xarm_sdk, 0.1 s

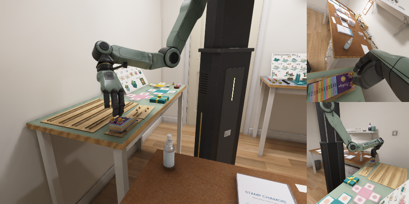R -47 530 97, 0 1 -100, -100 8 0, 15, tips 19 39 149, 31 73 150, 8 73 149, -13 49 80. Base. Camera -705 721 342, 84 -46 -30, -49 -87 -1
arm.set_servo_cartesian([-47.4, 529.6, 97.3, -180.0, 0.7, -94.8])
arm.set_gripper_position(111)
arm.move_thumb(19.1, 39.1, 148.6)
arm.move_index(30.8, 73.0, 149.9)
arm.move_middle(7.6, 73.4, 149.5)
arm.move_ring(-13.4, 48.6, 79.8)
base.move(0.0, 0.0, 0.0)

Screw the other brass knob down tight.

arm.set_servo_cartesian([-53.3, 525.6, 97.6, -179.8, 0.2, -77.6])
arm.set_gripper_position(113)
arm.move_thumb(19.0, 39.2, 148.6)
arm.move_ring(-13.3, 48.6, 79.9)
base.move(0.1, 0.0, 0.0)
